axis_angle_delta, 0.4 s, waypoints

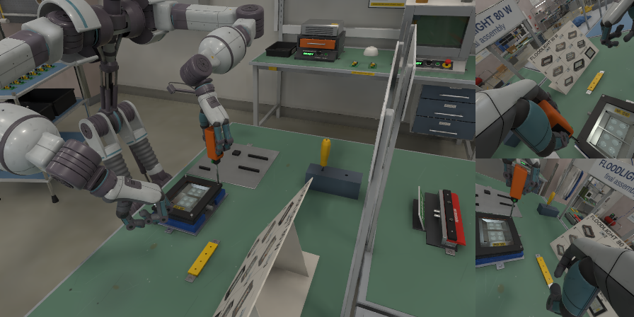R 672 -553 968, 1 0 -100, 69 72 1, 5, tips 24 40 134, 26 76 135, 9 54 92. L 639 -186 1013, 0 0 -100, -93 37 0, 34, tips 31 -28 153, 33 -86 155, 8 -81 153. Base. Camera 1209 -996 1550, -44 73 -51, 87 50 -3

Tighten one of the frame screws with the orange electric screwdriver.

right position: 0.1 0.0 -0.1; rotation: 0.50 0.80 0.32 0.4; gripper: 0.5; thumb: 0.0 0.0 0.0; index: 0.0 0.0 0.0; middle: 0.0 0.0 0.0
left position: -0.2 -0.1 -1.0; rotation: 0.13 0.20 0.97 2.0; gripper: 2.0; thumb: -0.6 -3.8 -1.3; index: -0.1 2.2 -0.6; middle: 0.0 1.3 -0.6
base: -0.1 0.0 0.0
